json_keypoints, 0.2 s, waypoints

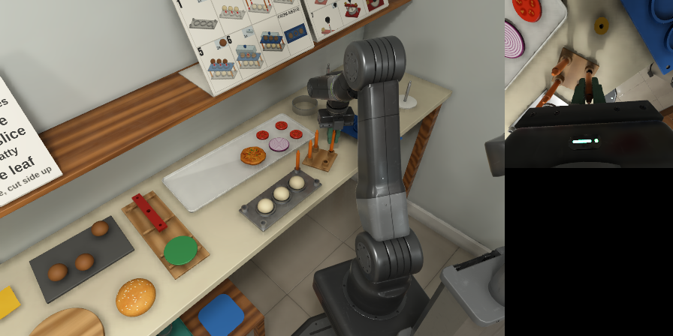R 561 -126 86, 0 0 -100, -25 -97 0, 12. Base. Camera -302 415 935, 69 -19 -70, -32 -95 -5
{"arm": {"points": [560.4, -125.5, 206.1, 564.6, -110.2, 86.1, 556.8, -141.0, 86.1]}, "base": [0.0, 0.0, 0.000]}

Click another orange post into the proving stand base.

{"arm": {"points": [546.5, -107.0, 219.3, 550.4, -98.1, 99.3, 545.2, -117.5, 99.4]}, "base": [0.3, -0.3, 0.000]}
